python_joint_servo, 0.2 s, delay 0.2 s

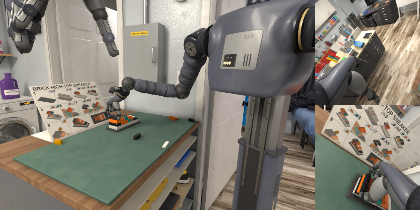R joints -27 38 36 110 17 -78 52, 321 -610 88, 0 0 -100, 42 -91 0, 39, tips 14 10 124, 14 82 125, 6 45 63, -10 43 56, -22 41 51. L joints 88 21 -65 91 54 -98 60, 605 56 398, 0 0 -100, -100 0 0, 96, tips 15 12 123, 21 -106 124, 4 -106 125, -13 -107 122, -28 -104 102. Torso joints 828. Base. Camera 651 352 371, -54 -82 -21, -84 54 2
right.servo_j([-0.467, 0.660, 0.626, 1.912, 0.299, -1.360, 0.905])
right.gripper.move(0.039)
right.move_thumb(0.014, 0.010, 0.124)
right.move_index(0.014, 0.082, 0.125)
right.move_middle(0.006, 0.045, 0.063)
right.move_ring(-0.010, 0.043, 0.056)
right.move_little(-0.022, 0.041, 0.051)
left.servo_j([1.539, 0.369, -1.141, 1.595, 0.944, -1.705, 1.043])
left.gripper.move(0.096)
left.move_thumb(0.015, 0.012, 0.123)
left.move_index(0.021, -0.106, 0.124)
left.move_middle(0.004, -0.106, 0.125)
left.move_ring(-0.013, -0.107, 0.122)
left.move_little(-0.028, -0.104, 0.102)
torso.move(0.828)
base.move(0.000, 0.000, 0.000)

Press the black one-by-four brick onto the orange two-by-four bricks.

right.servo_j([-0.473, 0.662, 0.636, 1.929, 0.310, -1.385, 0.902])
right.gripper.move(0.024)
right.move_thumb(0.015, 0.014, 0.124)
right.move_index(0.015, 0.078, 0.125)
right.move_little(-0.021, 0.041, 0.051)
left.servo_j([1.541, 0.370, -1.139, 1.597, 0.946, -1.707, 1.044])
